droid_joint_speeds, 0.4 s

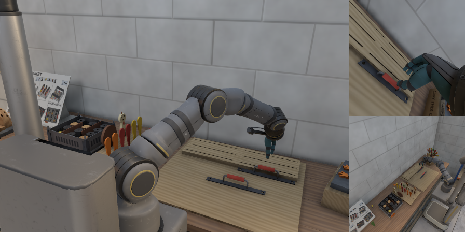R joints 27 54 -5 62 38 35 -54, 618 -255 111, 0 0 -100, 100 -2 0, 29, tips 12 18 105, 18 60 105, 3 60 105. Torso joints 582. Base. Camera -412 -326 657, 84 39 -38, 42 -91 1

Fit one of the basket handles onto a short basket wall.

[0.02, 0.05, 0.03, 0.01, 0.02, -0.06, -0.04, 0.63, 0.000, 0.000, 0.000, 0.000, 0.000, 0.000, 0.000, 0.000, 0.000, 0.000, 0.000, 0.000, 0.000]
